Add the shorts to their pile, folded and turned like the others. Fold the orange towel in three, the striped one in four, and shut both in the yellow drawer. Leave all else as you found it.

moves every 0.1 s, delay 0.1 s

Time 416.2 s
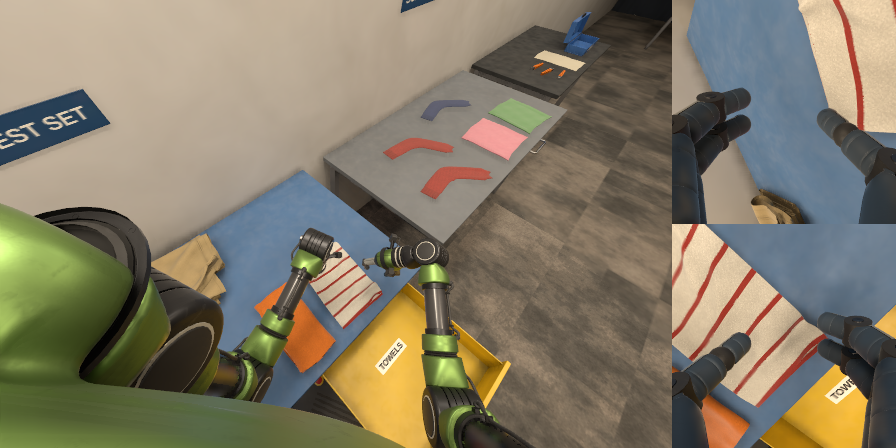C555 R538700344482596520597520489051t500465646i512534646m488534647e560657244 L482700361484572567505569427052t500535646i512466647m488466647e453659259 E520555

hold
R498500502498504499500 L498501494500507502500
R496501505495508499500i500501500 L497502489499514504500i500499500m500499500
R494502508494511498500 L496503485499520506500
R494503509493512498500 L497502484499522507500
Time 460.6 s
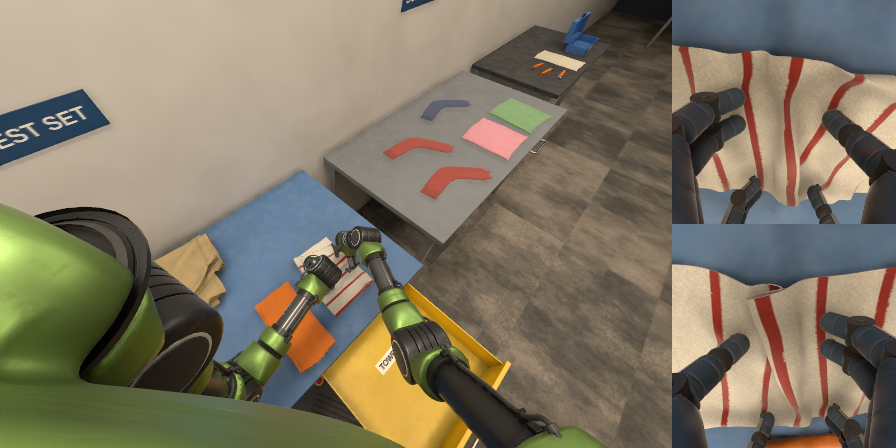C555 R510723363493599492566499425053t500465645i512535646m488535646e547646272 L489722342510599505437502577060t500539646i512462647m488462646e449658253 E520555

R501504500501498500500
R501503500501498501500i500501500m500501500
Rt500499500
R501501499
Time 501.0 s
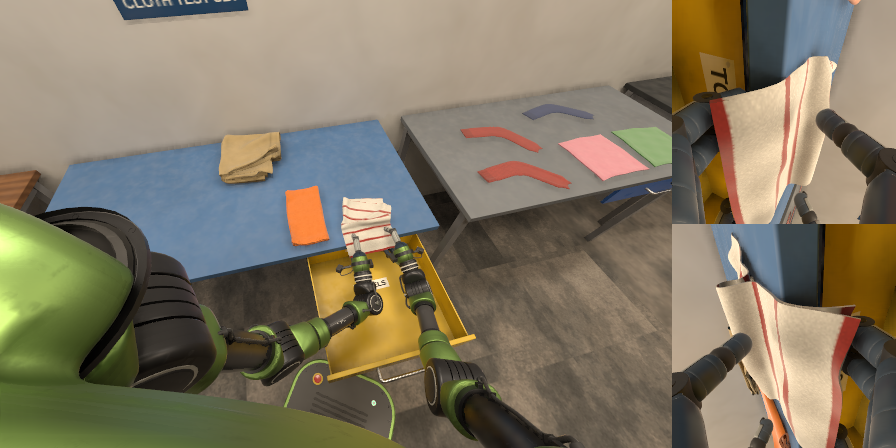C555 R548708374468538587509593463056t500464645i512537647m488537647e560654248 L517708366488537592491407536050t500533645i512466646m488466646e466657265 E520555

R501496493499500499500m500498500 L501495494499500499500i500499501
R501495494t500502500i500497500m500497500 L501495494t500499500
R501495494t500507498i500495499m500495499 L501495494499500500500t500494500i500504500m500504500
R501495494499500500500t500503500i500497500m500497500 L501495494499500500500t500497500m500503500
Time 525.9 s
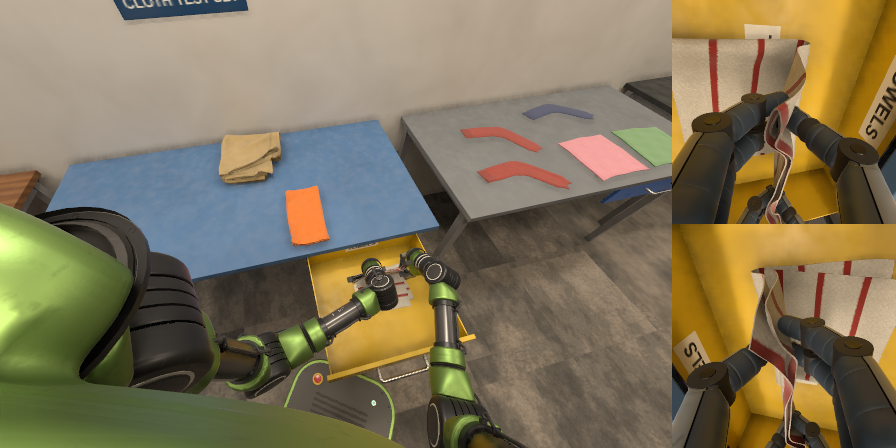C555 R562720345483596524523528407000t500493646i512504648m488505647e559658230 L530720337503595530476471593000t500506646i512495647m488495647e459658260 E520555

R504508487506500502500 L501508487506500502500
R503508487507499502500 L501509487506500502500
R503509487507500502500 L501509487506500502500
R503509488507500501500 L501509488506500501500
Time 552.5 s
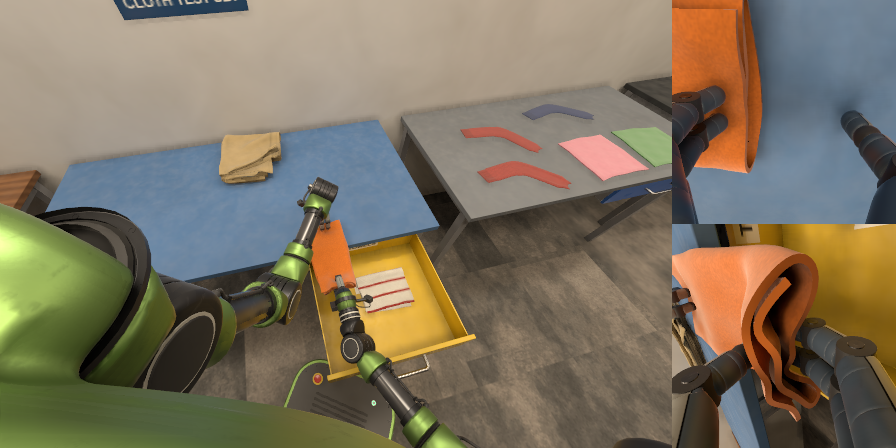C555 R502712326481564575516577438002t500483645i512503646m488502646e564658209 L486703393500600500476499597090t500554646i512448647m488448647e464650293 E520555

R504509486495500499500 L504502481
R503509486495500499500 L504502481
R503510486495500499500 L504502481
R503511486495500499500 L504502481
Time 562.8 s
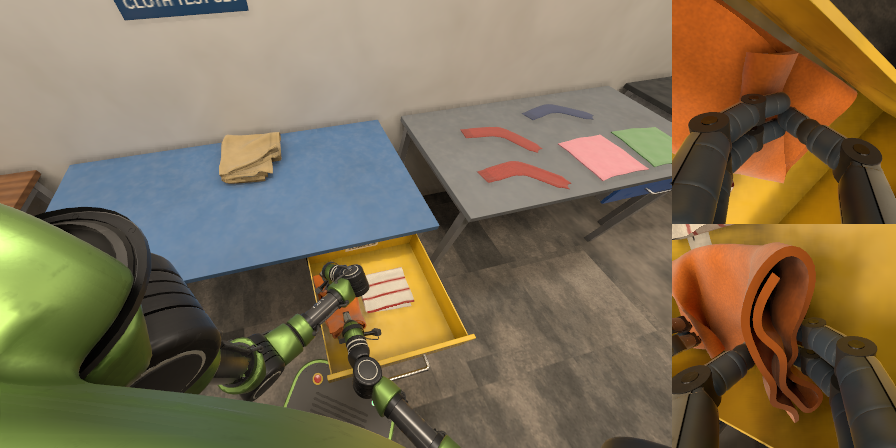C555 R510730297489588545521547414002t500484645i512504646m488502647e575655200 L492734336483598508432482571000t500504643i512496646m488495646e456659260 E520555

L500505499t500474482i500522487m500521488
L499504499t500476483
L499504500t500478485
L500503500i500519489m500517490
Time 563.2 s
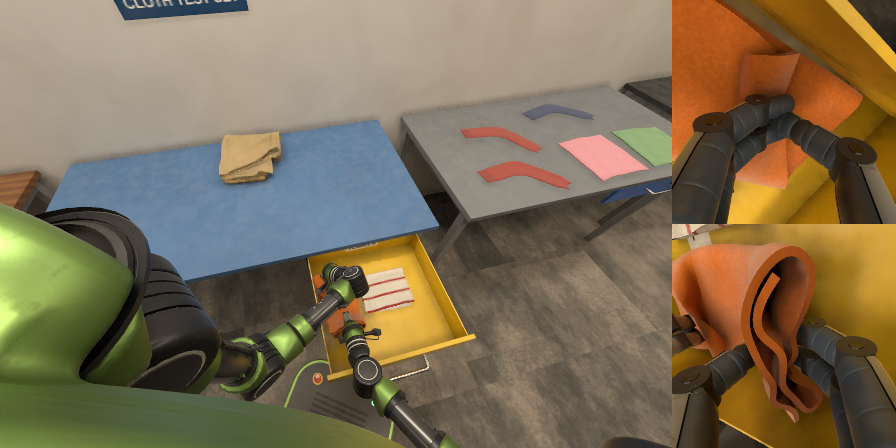C555 R510730297489588545521547414002t500484645i512504646m488502647e575655200 L492736335483598508432482571000t500498641i512500644m488499644e456659260 E520555

L500502500
L500502499
hold
L500502499
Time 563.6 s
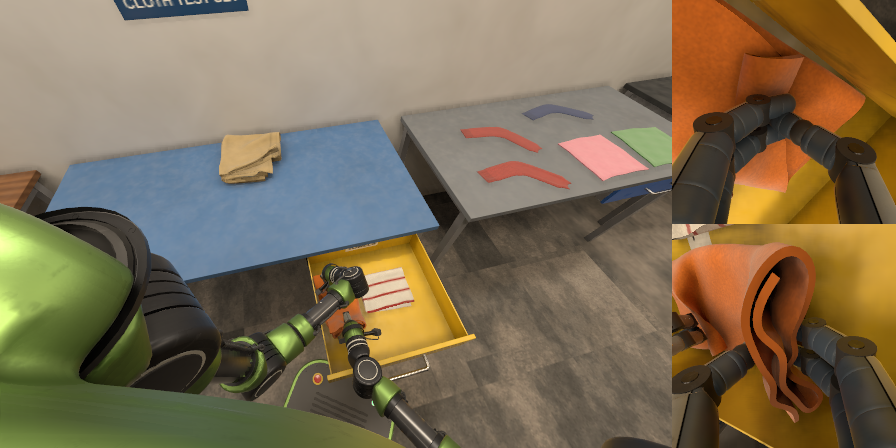C555 R510730297489588545521547414002t500484645i512504646m488502647e575655200 L492737336483598508432482571000t500498641i512500644m488499644e456659260 E520555

hold
hold
hold
hold
hold
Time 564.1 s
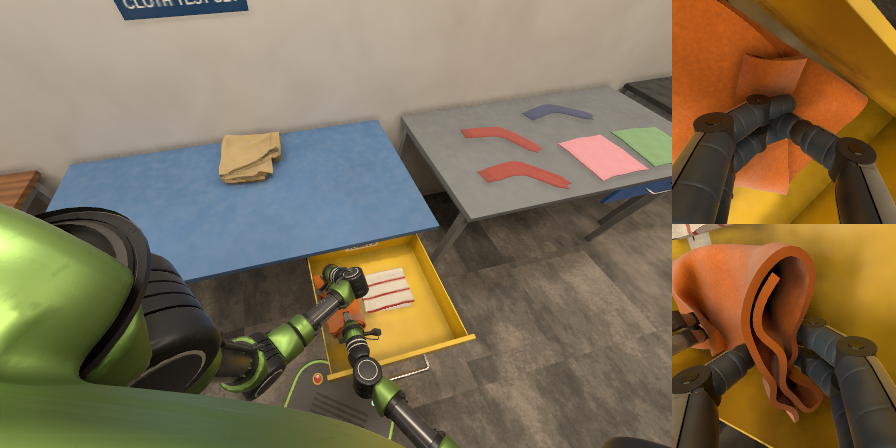C555 R510730297489588545521547414002t500484645i512504646m488502647e575655200 L492738336483598508432483571000t500498641i512500644m488499644e456659260 E520555

L499500499
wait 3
L499501500
hold
L500500500
hold
hold
L500500499
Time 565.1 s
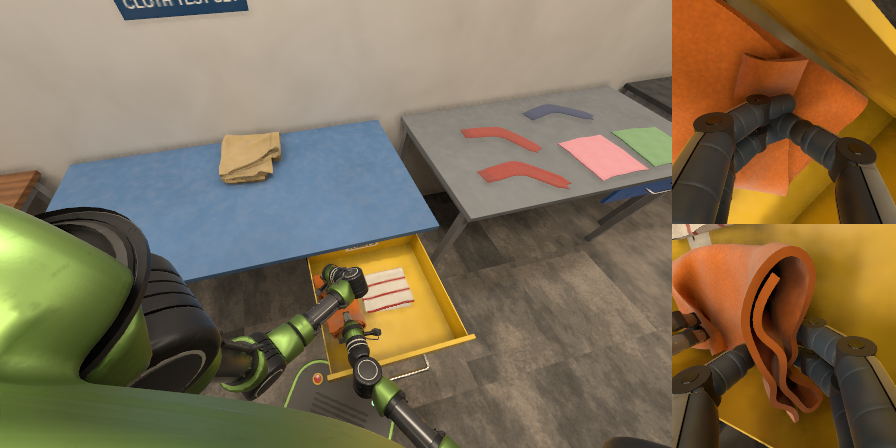C555 R510730297489588545521547414002t500484645i512504646m488502647e575655200 L492738336483598508432483571000t500498641i512500644m488499644e457659260 E520555

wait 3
L499500499
hold
hold
L499500500
L499500501500502500500
L498500502500503500500
L498500503501504501500
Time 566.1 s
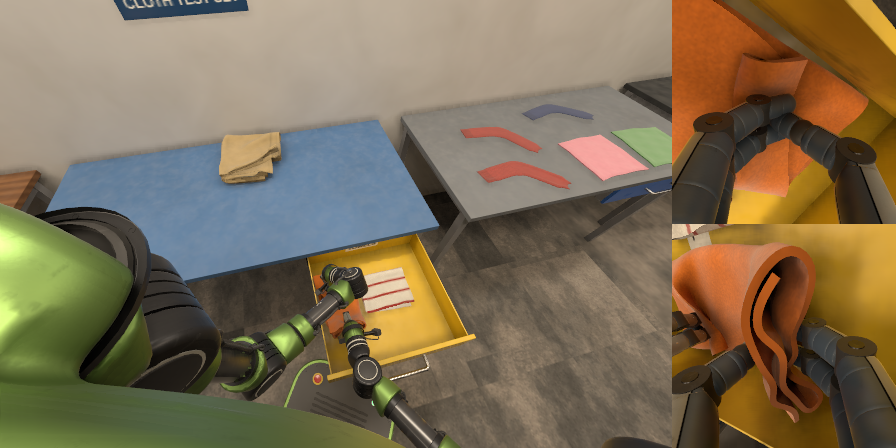C555 R510730298489588545521547414002t500484645i512504646m488502647e575655200 L492738336483598508433483572000t500498641i512500644m488499644e456659260 E520555

L498500504501504501500
L498500505501505501500
L497499505501506500500
L497499505501506500500
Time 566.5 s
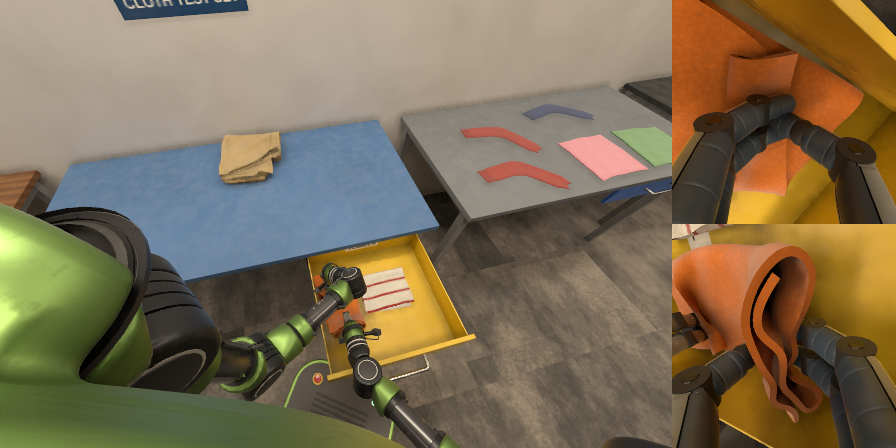C555 R510730298489588545521547414002t500484645i512504646m488502647e575655200 L491738338483598510437481575000t500498641i512500644m488499644e456659260 E520555

L497499506501506500500
L497500506501506501500
L497500506501507501500
L497500506501507501500
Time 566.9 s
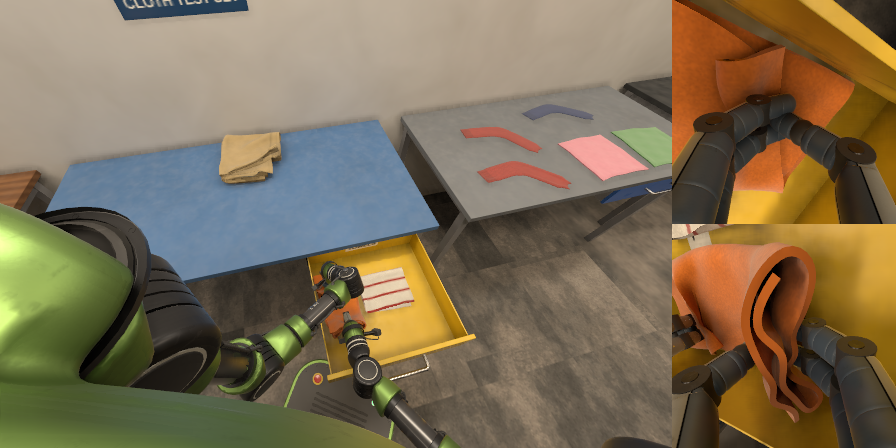C555 R510730298489588545521547414002t500484645i512504646m488502647e575655200 L490738340483598512442480579000t500498641i512500644m488499644e455659259 E520555

L497499506501508501500
L498499507501507500500
L498499507501508500500
L498499507501507500500
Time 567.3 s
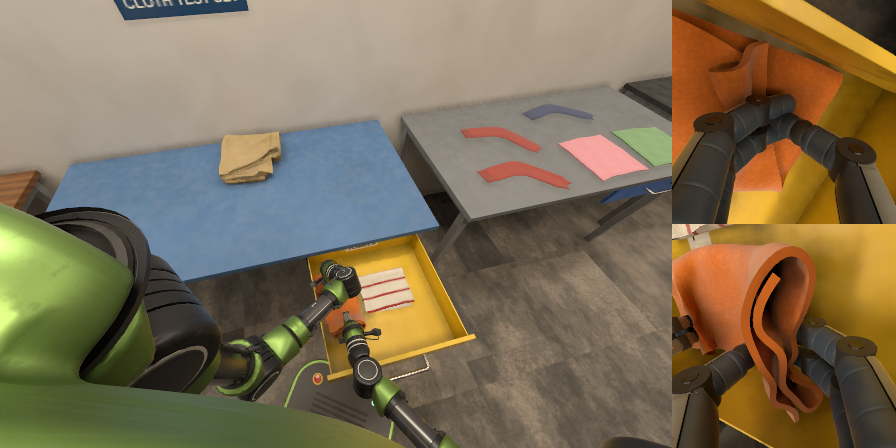C555 R510730297489588545521547414002t500484645i512504646m488502647e575655200 L490738342483598514449480584000t500498641i512500644m488499644e454659258 E520555

L498499507501508500500
L498499507502508500500
L498499506502508501500
L498499506501507501500
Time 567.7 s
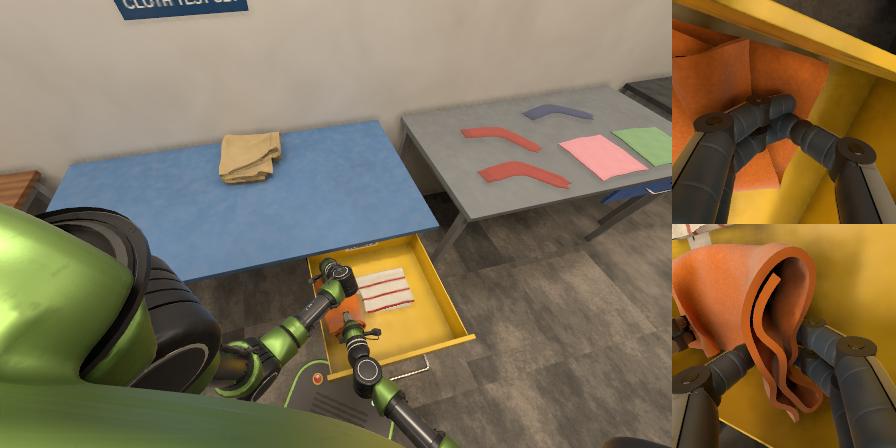C555 R510730297489588545521547414002t500484645i512504646m488502647e575655200 L489738345484597516457478588000t500498641i512500644m488499644e454659257 E520555

L498500506501507501500
L498500506501507500500
L498500506501507500500t500484490i500515492m500513493
L498499506501506500500t500490494i500510495m500508496
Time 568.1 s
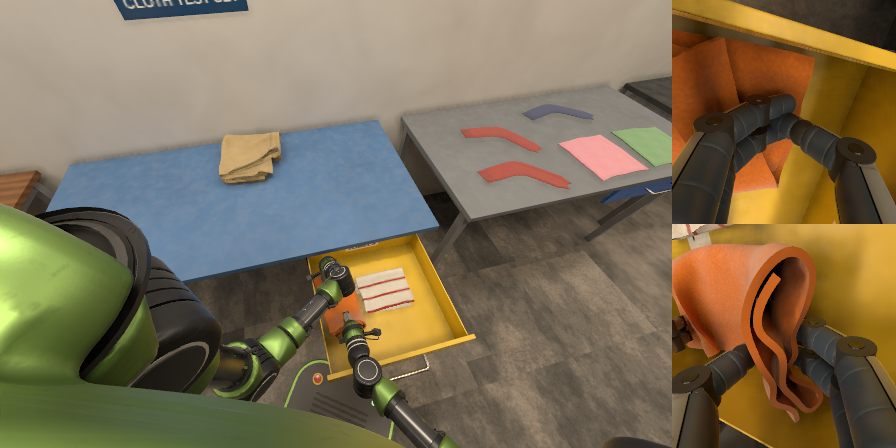C555 R510730297489588545521547414002t500484645i512504646m488502647e575655200 L489738347485597518464477591000t500498641i512500644m488499644e453659257 E520555

L498499505501506500500t500496497i500505498m500503498
L498500504501505500500t500501500i500501500m500499500
L499500504501505500500t500505502i500497502m500496502
L499500504501505500500t500505502i500497501m500496502
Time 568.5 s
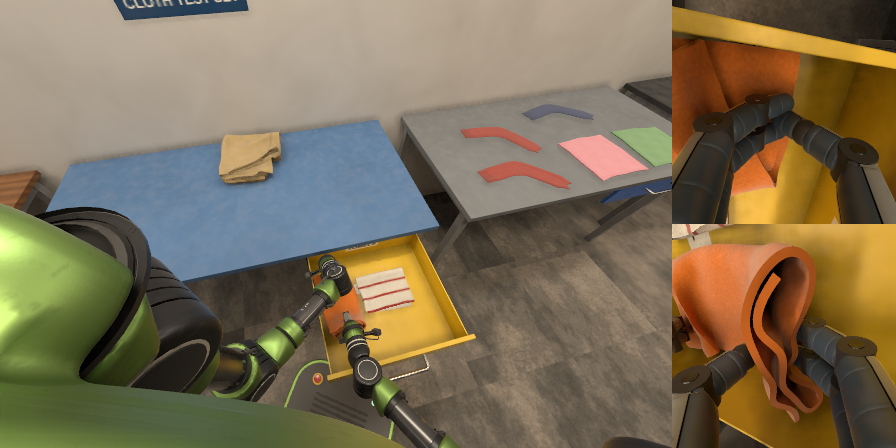C555 R510730297489588545521547414002t500484645i512504646m488502647e575655200 L488738349486597520470476592000t500501642i512498646m488496645e453659256 E520555

hold
Lt500499500i500501499m500500499
Lt500488494i500510495m500510495
Lt500479486i500519489m500518490
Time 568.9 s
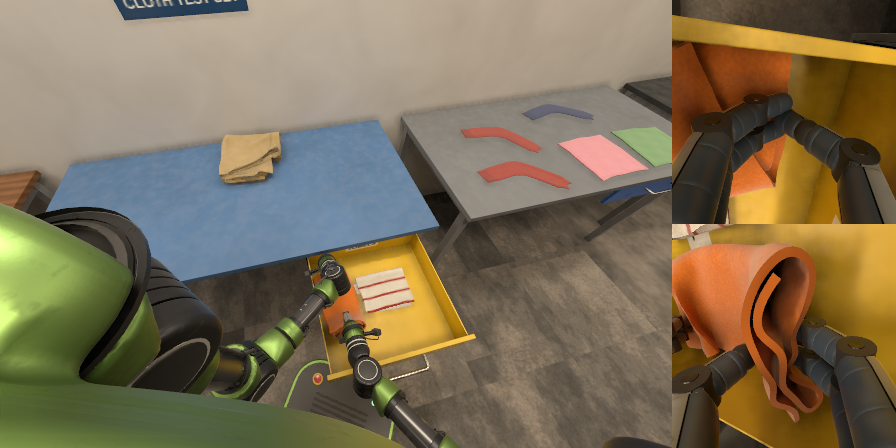C555 R510730297489588545521547414002t500484645i512504646m488502647e575655200 L488738350487597521473476593000t500500642i512498645m488496645e452659256 E520555

Lt500478485i500520488m500519489
hold
Lm500517490
L500497499t500481487
L500494499t500483488i500517490m500515491
L501490498500499499500t500488493i500512494m500511495
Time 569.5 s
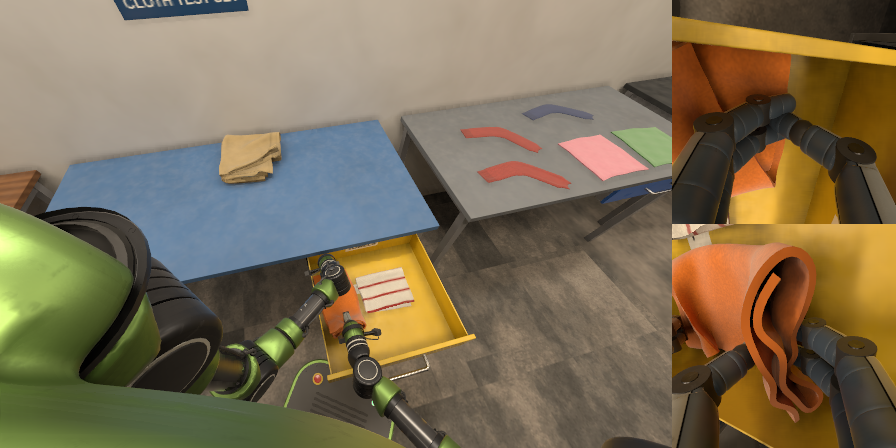C555 R510730297489588545521547414002t500484645i512504646m488502647e575655200 L488738350487597521473476593000t500497640i512500644m488498644e452659256 E520555

L501489498t500494496i500507497m500506497
L502489497501498499500t500499499i500502499m500501499
L502490496501498499500t500505502i500498501m500496501
L502491494500496499500t500506502i500497502m500496502
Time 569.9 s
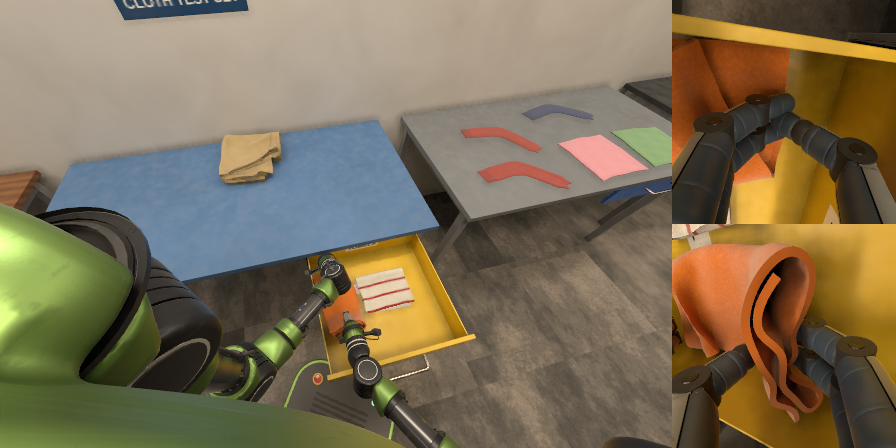C555 R510730297489588545521547414002t500484645i512504646m488502647e575655200 L488735349487597521471476593000t500499641i512499645m488497645e451659255 E520555

L502492493500494499500
L503494492499493499500i500497501m500497501
L503494491499492499500
L504495490499491498500
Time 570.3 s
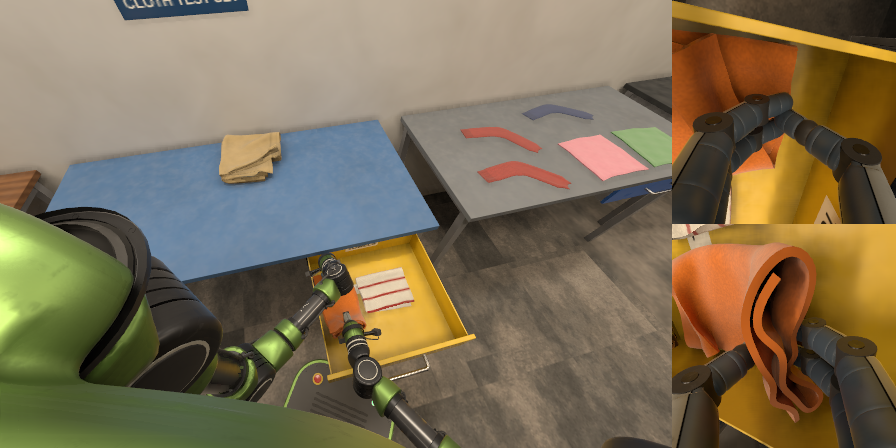C555 R510730297489588545521547414002t500484645i512504646m488502647e575655200 L489732347487597520465476591000t500502642i512498646m488494646e451659255 E520555

L504496488499491498500t500504501
L504498488498491498500
L503499488498491499500t500504501i500496501
L503500488498492498500t500504501m500501500
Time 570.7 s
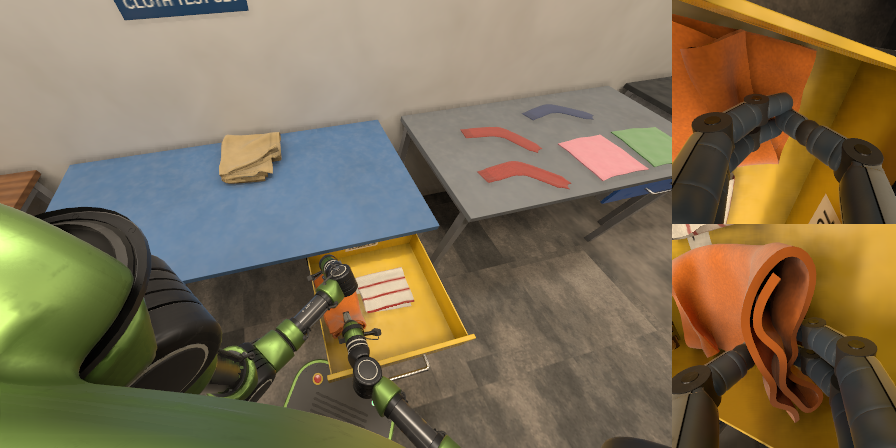C555 R510730297489588545521547414002t500484645i512504646m488502647e575655200 L491731343487598518456479587000t500503641i512498646m488492646e451659255 E520555

L503502488499492498500
L503503489499492498500
L502504490499492498500t500498499i500502499m500504498
L502505492499493499500t500486493i500512494m500513494
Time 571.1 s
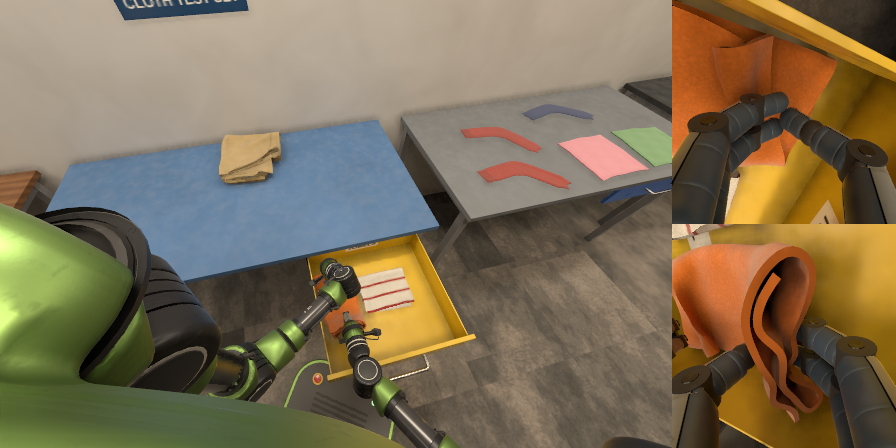C555 R510730297489588545521547414002t500484645i512504646m488502647e575655200 L492732340488598515447481583000t500506642i512494646m488493646e452659255 E520555

L501507494499495499500t500505502i500499501m500501501
L501508496i500497502
L500510498t500507504m500499502
L500510499
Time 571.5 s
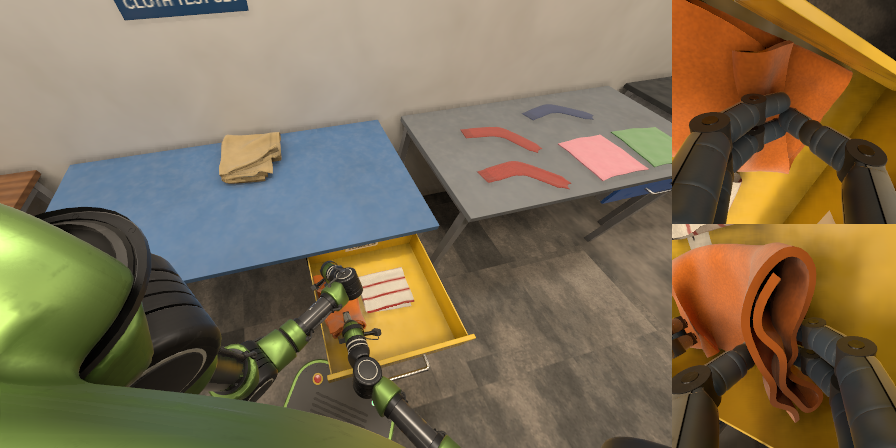C555 R510730298489588545521547414002t500484645i512504646m488502647e575655200 L492734338488598514443482580000t500508643i512495647m488495647e452659256 E520555

L500511499i500504500m500505500
Lt500499501
Lt500498500i500505499
Lt500497500
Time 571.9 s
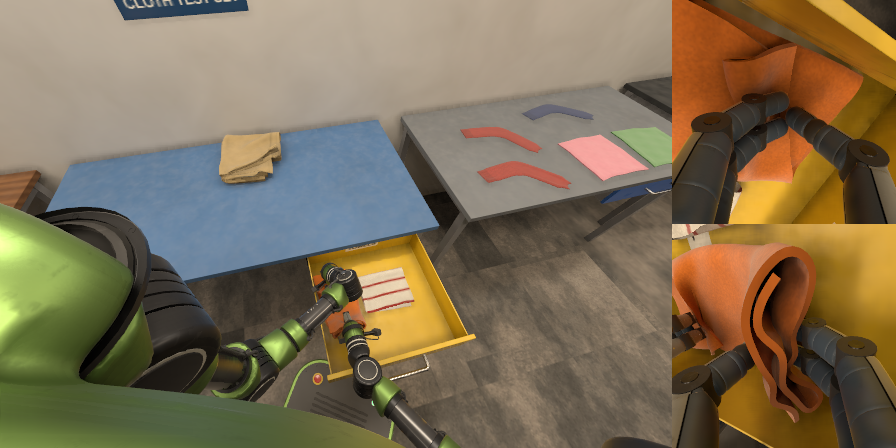C555 R510730298489588545521547414002t500484645i512504646m488502647e575655200 L492738338488598513443482580000t500510645i512497647m488498647e453659257 E520555

Lt500496500
Lt500496500
Lt500495500i500502500
Lt500494499
Lt500495498i500504498m500505498
L499501499t500483491i500514493m500514493
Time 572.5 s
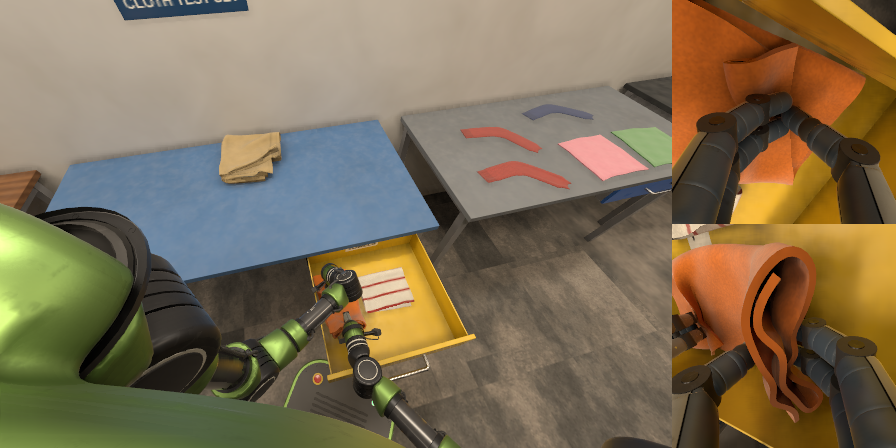C555 R510730298489588545521547414002t500484645i512504646m488502647e575655200 L492738338488598513443482580000t500506646i512498648m488498648e453659257 E520555

Lt500474483i500522487m500522487
Lt500470479i500525484m500525484
Lt500472481i500524485
L500500500t500476484i500521487m500521487
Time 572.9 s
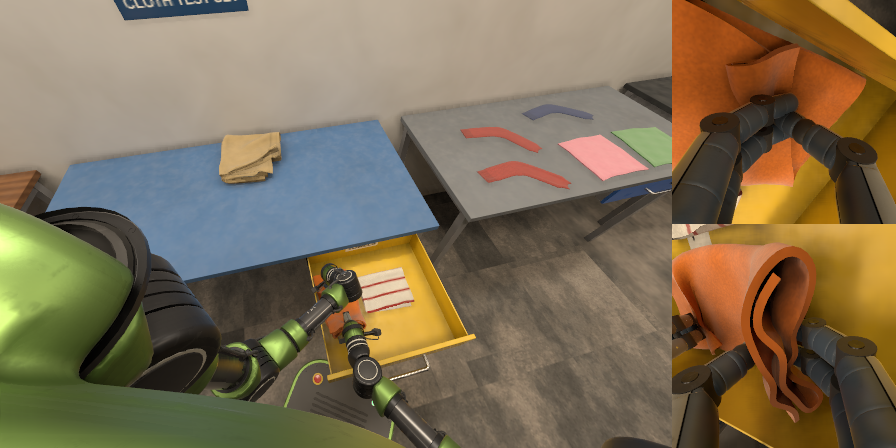C555 R510730298489588545521547414002t500484645i512504646m488502647e575655200 L492738338488598513443482580000t500498641i512505643m488505644e453659257 E520555

hold
Lt500483488i500515491m500515491
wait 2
L499501499
L499502500
L499503500
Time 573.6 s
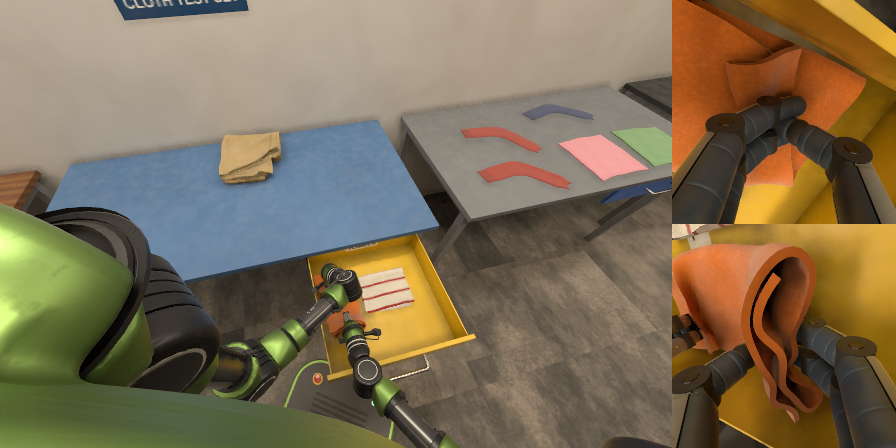C555 R510730297489588545521547414002t500484645i512504646m488502647e575655200 L492738338488598513443482580000t500495640i512508643m488507643e453659257 E520555

hold
L500502499
hold
L500501499
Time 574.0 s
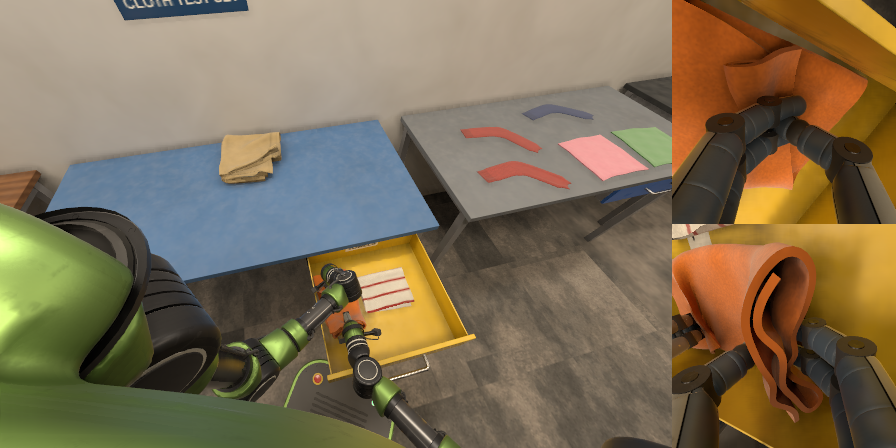C555 R510730297489588545521547414002t500484645i512504646m488502647e575655200 L492739338488598513443482580000t500495640i512508643m488507643e453659257 E520555

L499501500
L499501500
hold
hold
L500501499
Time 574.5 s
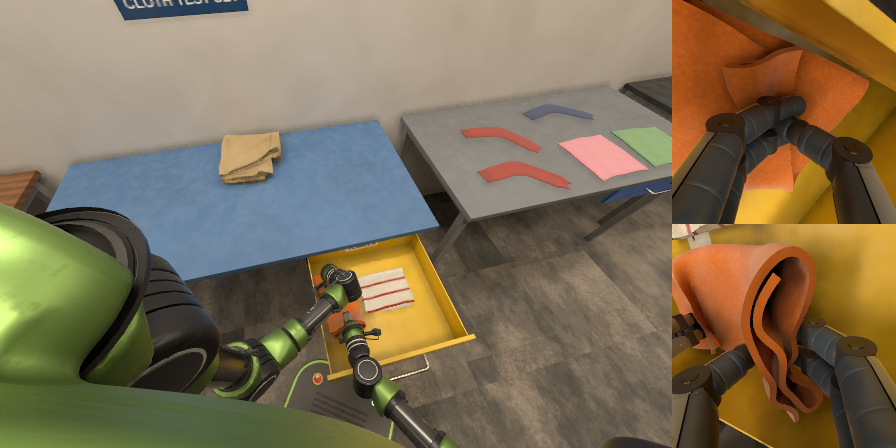C555 R510730298489588545521547414002t500484645i512504646m488502647e575655200 L492740338488598513443482580000t500495640i512508643m488507643e453659257 E520555

hold
hold
L499501500
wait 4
L500500500
L499501501500501500500
L499501503500503500500
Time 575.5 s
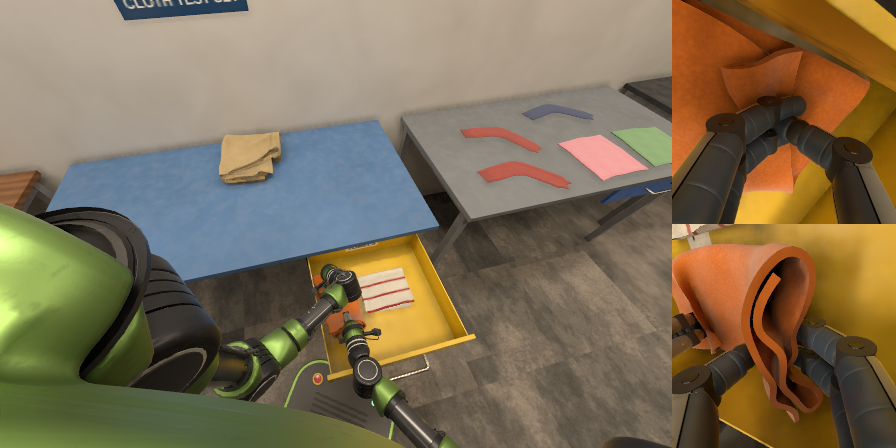C555 R510730298489588545521547414002t500484645i512504646m488502647e575655200 L492740338488598513443482580000t500495640i512508643m488507643e454659257 E520555

L499501504500504500500
L499501505500504500500
L499500505500505499500
L499500505500505499500
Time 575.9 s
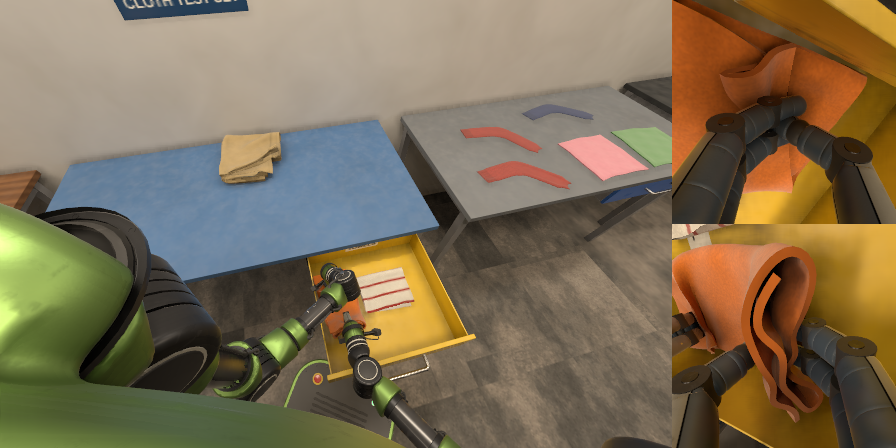C555 R510730298489588545521547414002t500484645i512504646m488502647e575655200 L492740340489598513446482582000t500495640i512508643m488507643e454659257 E520555

L499500506500505500500
L499500506500505500500
L499500506501505500500
L499500505501505500500
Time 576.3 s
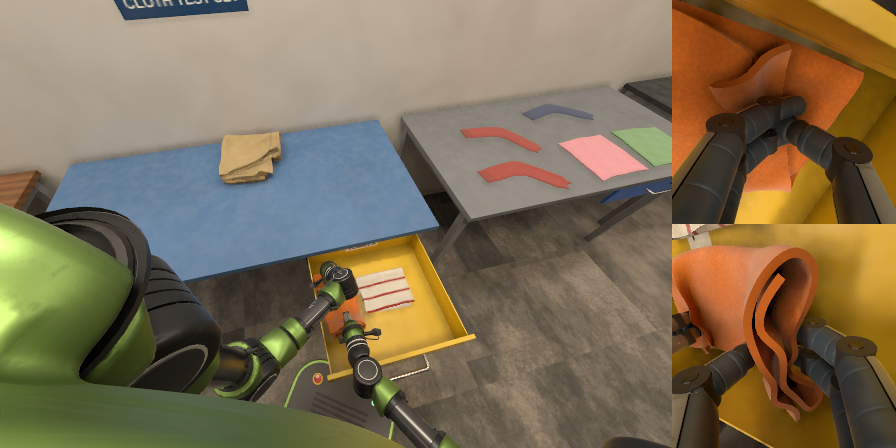C555 R510730298489588545521547414002t500484645i512504646m488502647e575655200 L491740342490599514451483585000t500495640i512508643m488507643e454659257 E520555

L499501505500505500500
L499501504500504500500
L499500504500503499500
hold
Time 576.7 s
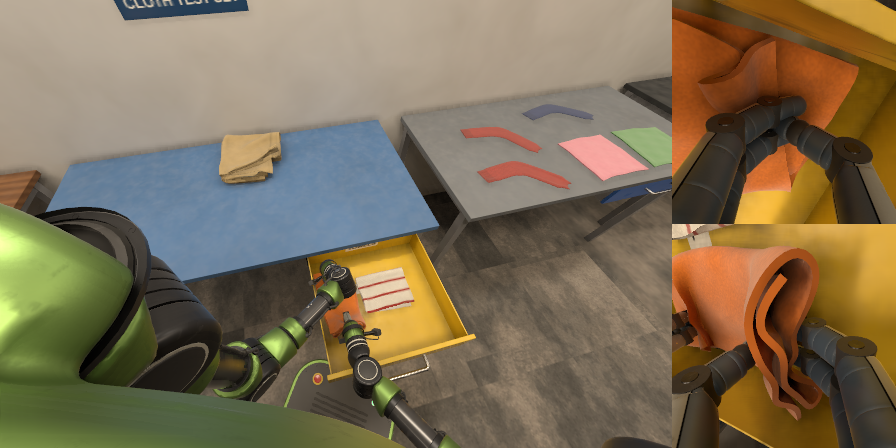C555 R510730298489588545521547414002t500484645i512504646m488502647e575655200 L491741344491599514455483588000t500495640i512508643m488507643e453659257 E520555

hold
hold
hold
L500497499
L500495499i500514491
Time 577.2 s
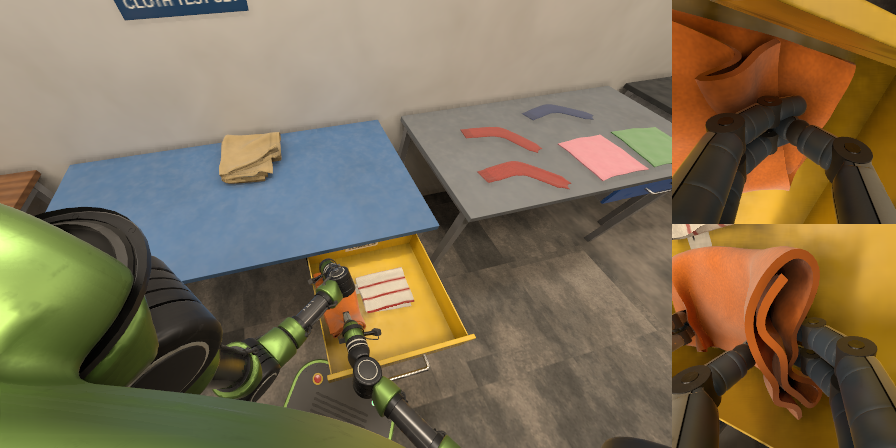C555 R510730298489588545521547414002t500484645i512504646m488502647e575655200 L491741344491599515456483588000t500495640i512508643m488507643e453659257 E520555

L500492499t500490493i500507495m500507495
L500491499t500502501i500496501m500496501
L500490499t500516505i500483504m500483504
L500489498500500501500t500511505i500487504m500487504
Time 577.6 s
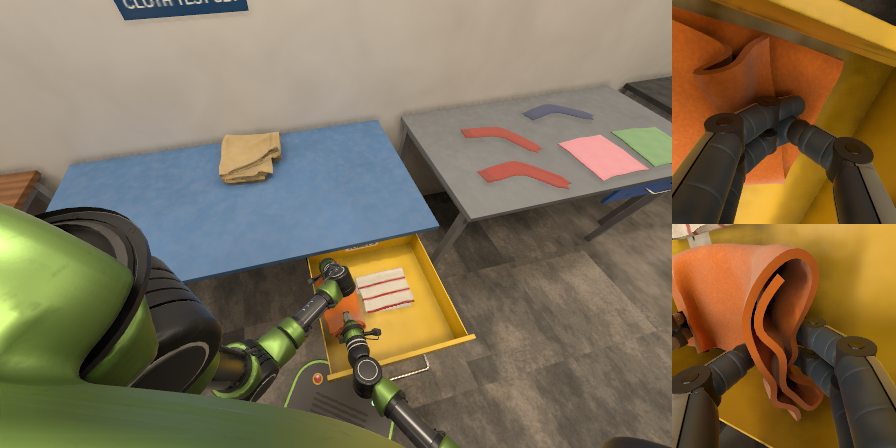C555 R510730297489588545521547414002t500484645i512504646m488502647e575655200 L491738344491599515456483588000t500497641i512506643m488505643e453659256 E520555

L499488498501500501500t500516505i500483504m500483504
L498488498502499502500t500513505i500487505m500487505
L497488499503499502500t500518505i500482505m500482505
L496488498503498503500t500515505i500485505m500485505
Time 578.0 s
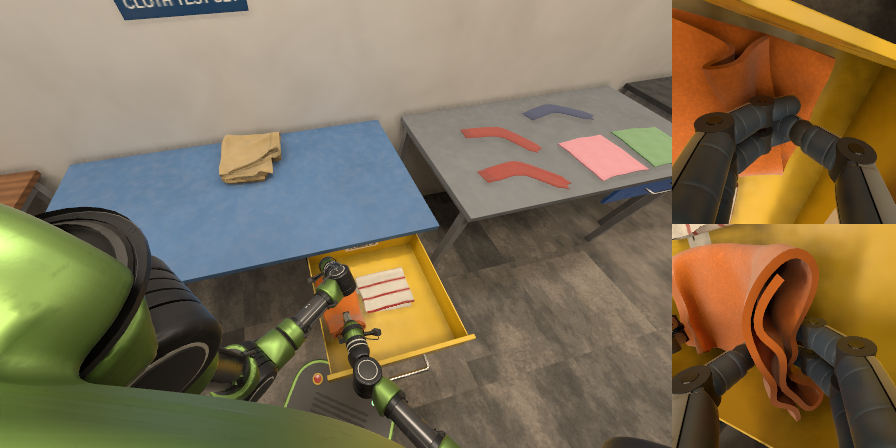C555 R510730297489588545521547414002t500484645i512504646m488502647e575655200 L491735344490598516456481588000t500497640i512503642m488503642e452659255 E520555

L496489498503498503500t500519505i500482505m500482505
L496491498503498503500i500482506m500482506
L497495497503498503500t500520506i500481507
L499499495503498502500i500481507m500481507
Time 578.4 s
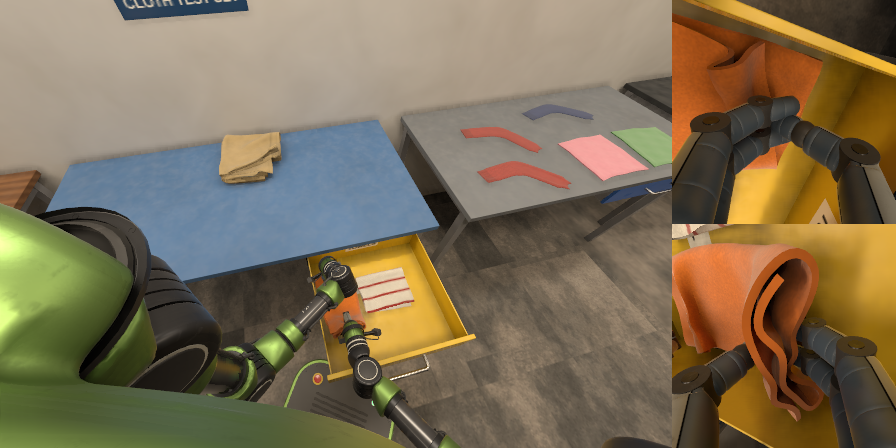C555 R510730297489588545521547414002t500484645i512504646m488502647e575655200 L490732343486597519455477586000t500498638i512503640m488503640e451659254 E520555

L500503493502497501500
L501506492502497501500t500520506i500480507m500480507
L501508493
L501509495
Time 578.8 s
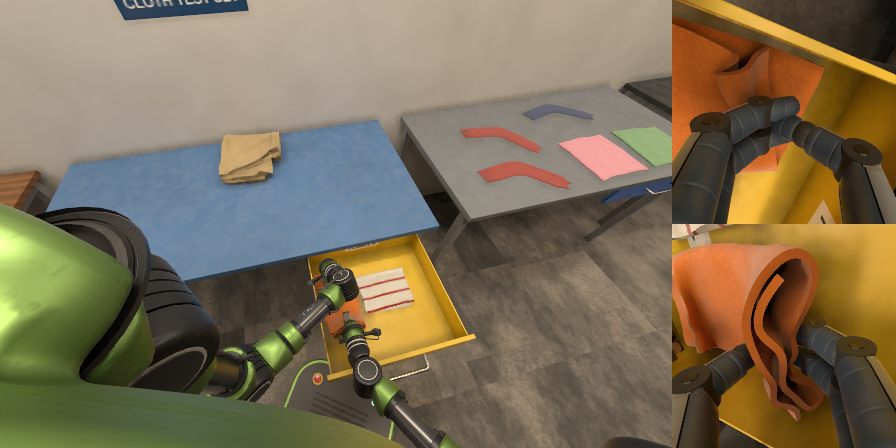C555 R510730297489588545521547414002t500484645i512504646m488502647e575655200 L490733341484597521453474584000t500499638i512503640m488503640e451659254 E520555

L500509497500499500500t500520507i500479508m500480508
L500509498t500510503i500490503m500491503
L500509498
L500508499t500500501i500501500m500500499
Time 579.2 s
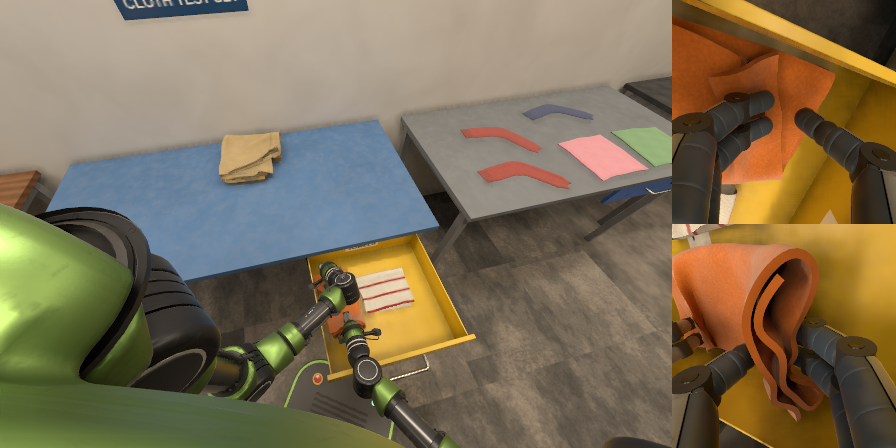C555 R510730298489588545521547414002t500484645i512504646m488502647e575655200 L490736341484596521452474584018t500518644i512483648m488483648e451659255 E520555

Lt500499501
Lm500501500
Lt500498500i500502499m500501500
Li500502499
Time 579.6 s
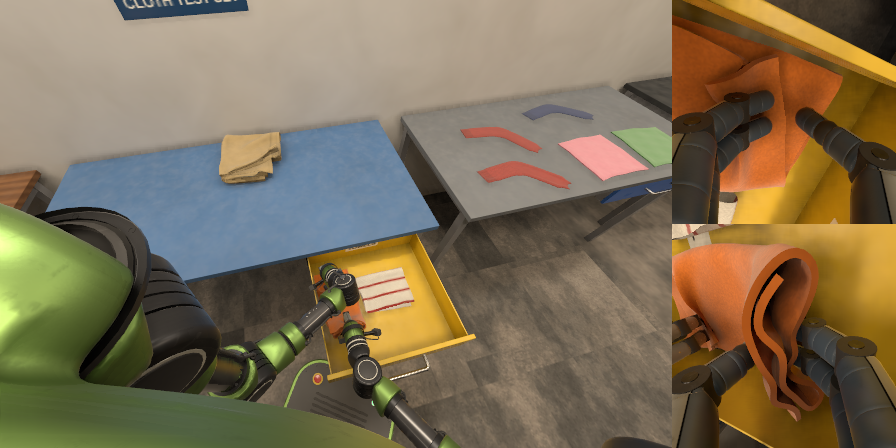C555 R510730297489588545521547414002t500484645i512504646m488502647e575655200 L490737340484596521452474584016t500517645i512484647m488484647e452659255 E520555

Lt500499500i500502499
Li500502499m500501499
Lt500499500i500502499m500502499
L499501499
Li500501500m500501500
L499502500
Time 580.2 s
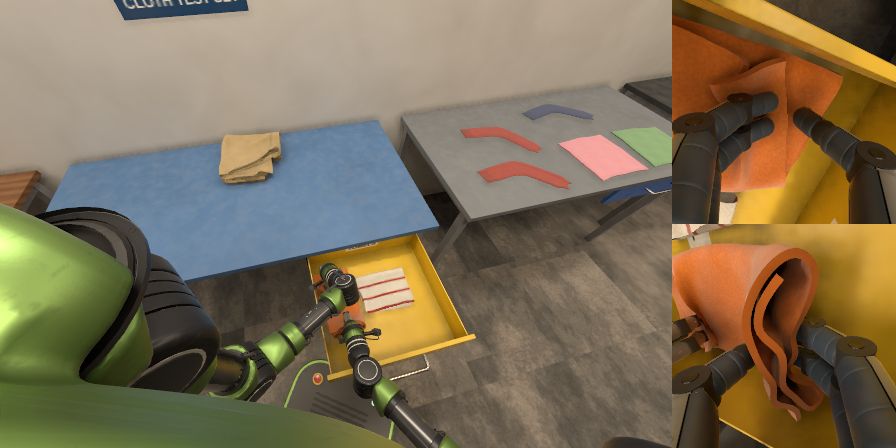C555 R510730298489588545521547414002t500484645i512504646m488502647e575655200 L490738340484596521452474584012t500515645i512488646m488486646e452659255 E520555

L499502500i500500501
Li500499501
L500502500
hold
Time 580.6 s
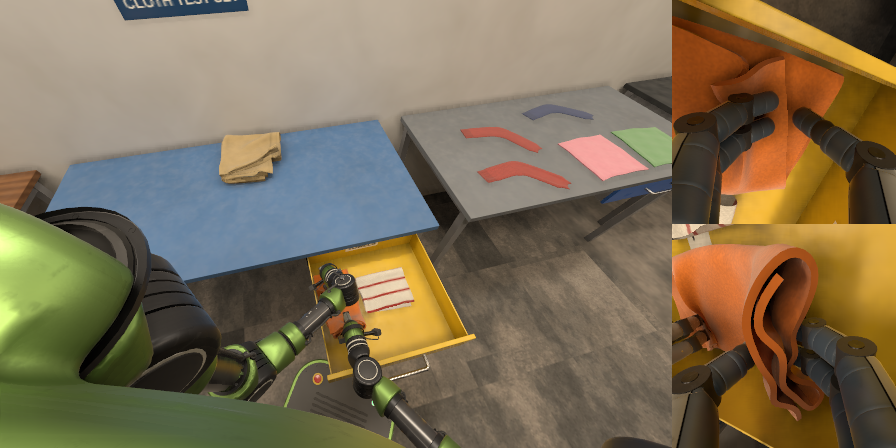C555 R510730298489588545521547414002t500484645i512504646m488502647e575655200 L490738341484596521452474584012t500515645i512487646m488486646e452659255 E520555

L500502500i500499500
Li500498500
L499502500
hold
